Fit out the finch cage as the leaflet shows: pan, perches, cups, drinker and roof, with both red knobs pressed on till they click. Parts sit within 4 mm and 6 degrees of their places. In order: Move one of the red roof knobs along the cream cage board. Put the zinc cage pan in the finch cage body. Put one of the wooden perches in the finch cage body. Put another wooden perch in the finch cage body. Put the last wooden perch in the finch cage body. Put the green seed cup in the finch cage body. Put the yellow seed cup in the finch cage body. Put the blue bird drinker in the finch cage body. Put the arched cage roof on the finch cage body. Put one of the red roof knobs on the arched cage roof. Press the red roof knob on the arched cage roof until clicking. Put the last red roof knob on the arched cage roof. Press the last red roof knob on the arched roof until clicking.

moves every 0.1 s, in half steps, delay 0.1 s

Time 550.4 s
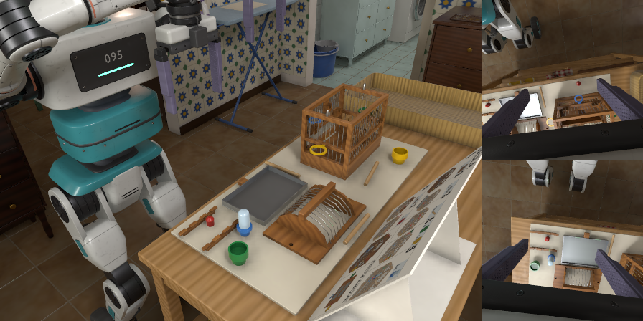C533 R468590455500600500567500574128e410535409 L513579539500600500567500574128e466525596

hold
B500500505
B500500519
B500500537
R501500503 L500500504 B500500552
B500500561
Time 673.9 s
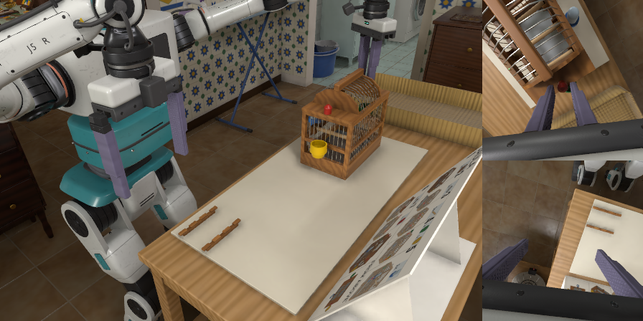C533 R458589384500600500554500584128e390547365 L587609527499600500458499591030e520553559

hold
hold
L500500500500500500470
hold
hold
hold
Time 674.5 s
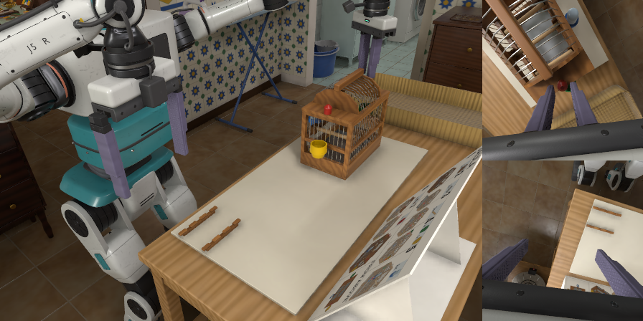C533 R458589384500600500554500584128e390547365 L587608527499600500458499591013e520553558

hold
hold
hold
L500504500e497496501
L500508500e497496503
L500512500
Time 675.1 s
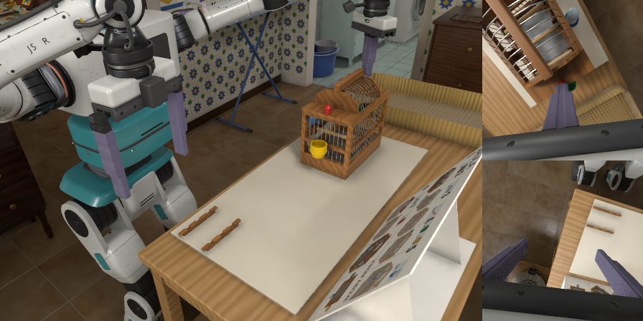C533 R458589384500600500554500584128e390547365 L587609527499600500458499591000e520552559

L500518500
L500524500
L500528500500500500500
L499532502
L500534500
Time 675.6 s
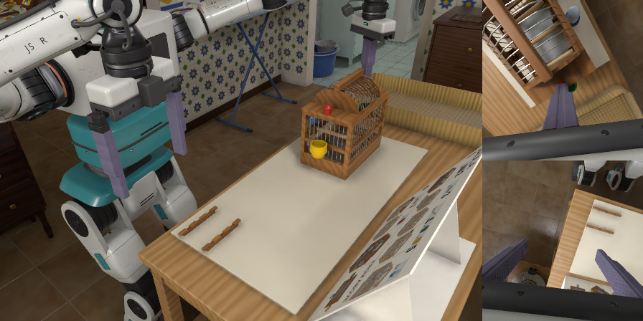C533 R458589384500600500554500584128e390547365 L587611527501600500458500591000e520553560

hold
hold
L500526500
L499514502
L493488501
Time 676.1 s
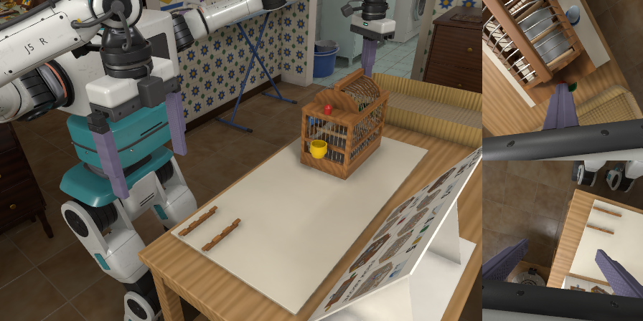C533 R458589384500600500554500584128e390547365 L587611527501600500458500591000e520553560

L482460501499500502540
L467432502498500499540
L448426505500500500540e478468534
L430436508500500500540e473474551
L415452508499500502540e467488564
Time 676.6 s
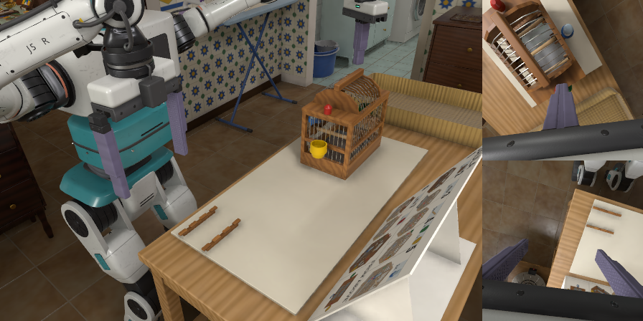C533 R458589383500600500554500584128e390547365 L576596528500600500458500591019e515547568

L406472509499500502540
L408490508501500503540
L429500505501500503540
L453504505499500502540
L478504502499500502529
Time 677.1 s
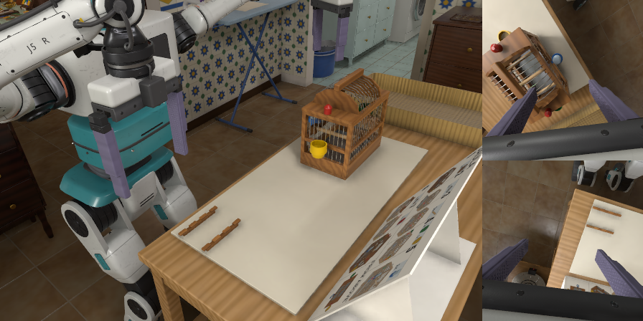C533 R458589384500600500554500584128e390547365 L555592530501600500458500591119e508550582

hold
hold
L500500500
hold
hold
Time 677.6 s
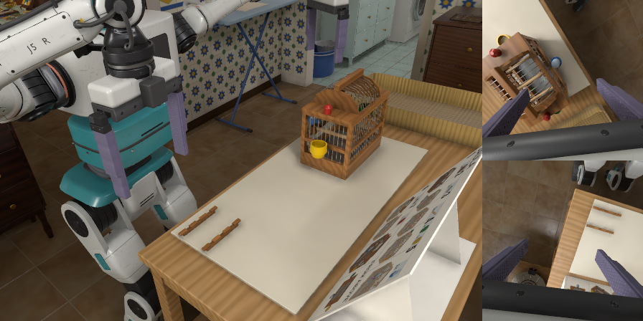C533 R458589384500600500554500584128e390547365 L555592530500600500458500591128e508551583

hold
hold
hold
hold
hold
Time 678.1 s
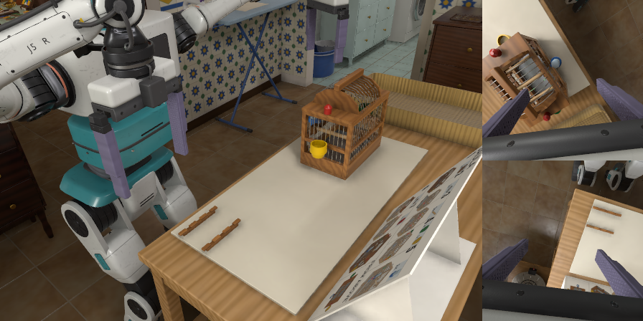C533 R458589384500600500554500584128e390547365 L555592530500600500458500591128e508551582

done
